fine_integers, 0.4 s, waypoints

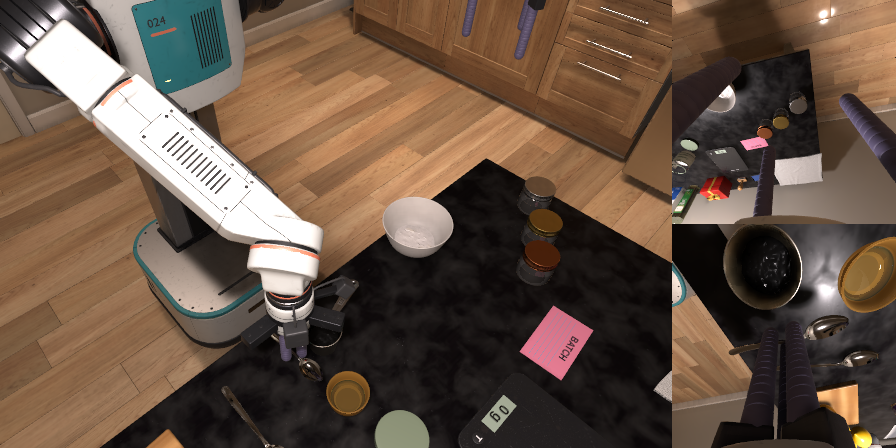R 732 -226 60, 0 -4 -100, 86 51 -2, 12. L 631 385 341, 0 0 -100, 0 100 0, 116. Camera 1046 -423 759, -49 46 -74, 68 73 0
73228,-22621,5988,15385,27102,-558,1181,63134,38457,34064,-7,-31400,-5,11600

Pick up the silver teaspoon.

73153,-22399,7112,11539,29121,-2539,933,63138,38456,34052,-7,-31407,-9,11600
